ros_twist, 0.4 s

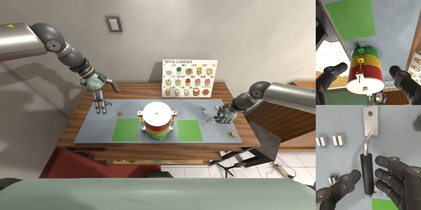R 505 -417 81, 21 -1 -98, -98 1 -21, 22, tips 0 -21 145, 23 20 146, 0 18 147, -23 19 147. L 509 235 281, -3 -37 -93, 97 -25 6, 69, tips 0 44 145, 23 -101 131, 0 -42 147, -23 -102 130. Base. Head 0 52. Camera 130 -1 699, 61 0 -79, 0 -100 0

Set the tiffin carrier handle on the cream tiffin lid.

right_twist: {linear: {x: 0.000, y: 0.000, z: 0.000}, angular: {x: 0.00, y: 0.00, z: 0.00}}
right_gripper: {position: 0.010}
right_thumb: {thumb_x: 0.000, thumb_y: 0.006, thumb_z: 0.000}
right_index: {index_x: 0.000, index_y: -0.011, index_z: 0.000}
right_middle: {middle_x: 0.000, middle_y: -0.011, middle_z: 0.000}
right_ring: {ring_x: 0.000, ring_y: -0.011, ring_z: 0.000}
left_twist: {linear: {x: 0.000, y: 0.000, z: 0.000}, angular: {x: 0.00, y: 0.00, z: 0.00}}
left_gripper: {position: 0.070}
left_thumb: {thumb_x: 0.000, thumb_y: 0.000, thumb_z: 0.000}
left_index: {index_x: 0.000, index_y: 0.000, index_z: 0.000}
left_middle: {middle_x: 0.000, middle_y: 0.000, middle_z: 0.000}
left_ring: {ring_x: 0.000, ring_y: 0.000, ring_z: 0.000}
cmd_vel: {linear: {x: 0.000, y: 0.000}, angular: {z: 0.000}}
head: {pan: 0.00, tilt: 0.00}
